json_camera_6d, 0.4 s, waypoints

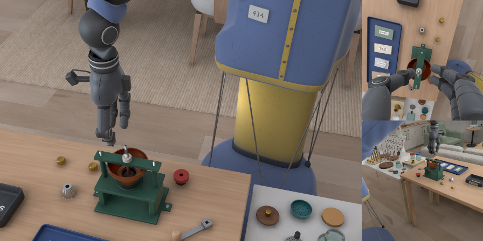R -155 20 995, 0 74 67, 14 -66 73, 36, tips 0 -30 177, 15 28 178, -15 28 178. Camera 925, 0 -74 -67
{"arm": {"position": [-0.155, 0.020, 0.995], "rotation": [-0.990, -0.096, 0.108, 0.144, -0.664, 0.733], "gripper": 0.036, "thumb": [0.000, -0.030, 0.177], "index": [0.015, 0.028, 0.178], "middle": [-0.015, 0.028, 0.178]}}

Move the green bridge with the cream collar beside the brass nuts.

{"arm": {"position": [-0.130, 0.062, 1.012], "rotation": [-0.968, -0.162, 0.193, 0.252, -0.651, 0.716], "gripper": 0.036, "thumb": [0.000, -0.029, 0.176], "index": [0.015, 0.028, 0.178], "middle": [-0.015, 0.028, 0.178]}}
